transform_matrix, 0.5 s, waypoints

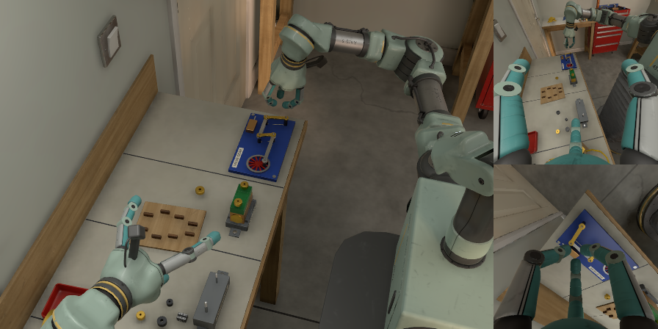R 435 -539 111, 19 -14 -97, -19 97 -18, 17, tips 0 -17 147, 15 8 147, -14 8 146. L 474 92 341, -16 -93 -34, -91 0 42, 142, tips 0 82 147, 71 -41 147, -71 -41 147. Camera 202 615 1158, 18 -65 -74, -96 -27 1
right matrix: -0.964 -0.191 0.185 0.435 -0.218 0.965 -0.143 -0.539 -0.151 -0.178 -0.972 0.111; gripper: 0.017; thumb: 0.000 -0.017 0.147; index: 0.015 0.008 0.147; middle: -0.014 0.008 0.146
left matrix: 0.393 -0.906 -0.156 0.474 -0.374 -0.003 -0.928 0.092 0.840 0.423 -0.340 0.341; gripper: 0.142; thumb: 0.000 0.082 0.147; index: 0.071 -0.041 0.147; middle: -0.071 -0.041 0.147

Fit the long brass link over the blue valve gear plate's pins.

right matrix: -0.917 -0.132 0.378 0.392 -0.257 0.917 -0.305 -0.504 -0.306 -0.377 -0.874 0.170; gripper: 0.018; index: 0.014 0.008 0.147; middle: -0.014 0.008 0.147
left matrix: 0.394 -0.906 -0.155 0.474 -0.372 -0.003 -0.928 0.092 0.841 0.423 -0.338 0.341
